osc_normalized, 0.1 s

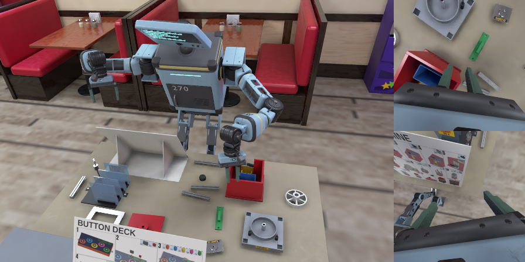R 374 -372 346, 16 7 -98, 41 -91 1, 110. L 625 327 151, 24 10 -97, 36 -93 0, 31. Base. Camera 1542 434 1074, -78 -22 -58, -24 97 -5

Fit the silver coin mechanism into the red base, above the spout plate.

[0.000, 0.000, 0.000, 0.000, 0.000, 0.000, -1.00, 0.000, 0.000, 0.000, 0.000, 0.000, 0.000, 0.44, 0.179, -0.032, 0.000]
